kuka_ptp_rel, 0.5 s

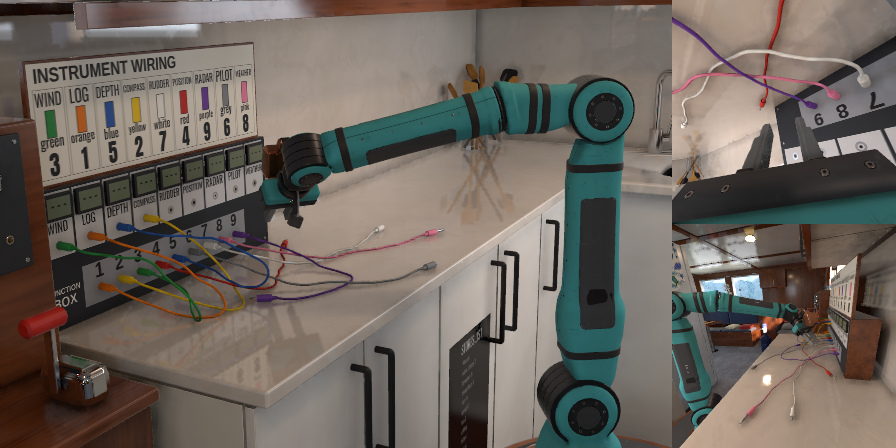R joints -28 -7 109 -53 64 87, 693 137 111, 59 -49 -64, 64 77 1, 32. Camera -210 1647 541, 44 -86 -25, -89 -45 -2

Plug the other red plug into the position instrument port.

PTP_REL {A1 1.97, A2 -1.50, A3 2.20, A4 -0.07, A5 0.32, A6 1.62}
